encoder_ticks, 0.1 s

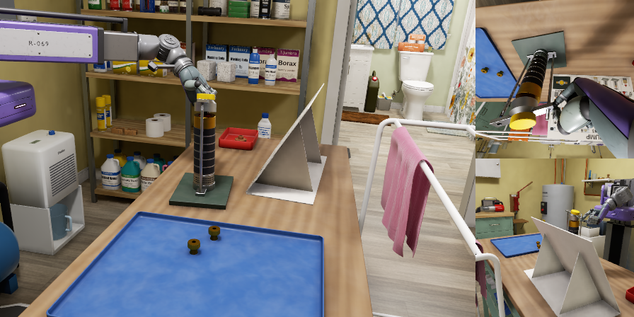R joints -44 87 79 -53 -72 -77, 621 277 256, 77 -64 -3, 18 26 -95, 0, tips 12 53 112, 17 66 123, 6 36 75, -8 28 64, -17 31 57. Torso joints 705. Base. Camera 908 -838 503, -17 92 -34, 98 19 5
1553,3036,79,1448,1231,1175,0,12,53,112,17,66,123,6,36,75,-8,28,64,-17,31,57,705,0,0,2048

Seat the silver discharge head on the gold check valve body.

1554,3038,78,1445,1233,1175,0,15,56,111,18,51,119,7,34,73,-8,29,63,-16,31,58,706,0,0,2048
